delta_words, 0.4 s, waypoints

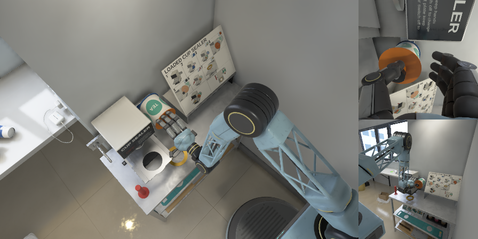R -137 1035 504, -69 1 72, 1 -100 2, 65, tips 0 -47 177, 30 42 178, 0 42 178, -30 42 178. Base. Camera 1281, -6 89 45, 100 7 0

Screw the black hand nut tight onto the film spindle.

R right 38 down 2 away 37 tipaway 0 close 5t500505499i500500500m500500500r500500500 B500500500
